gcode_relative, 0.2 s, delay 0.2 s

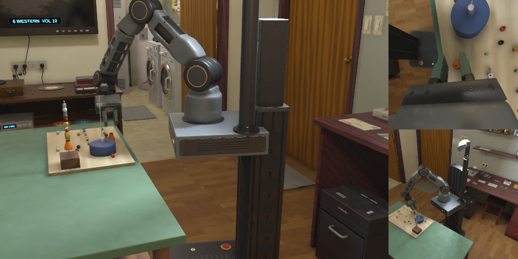R 402 -104 93, -13 65 -74, 98 21 1, 27. Base. Camera 289 1415 516, -13 -95 -29, -99 14 0

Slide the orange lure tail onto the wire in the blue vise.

G91 G1 X-0.2 Y0.0 Z-12.7
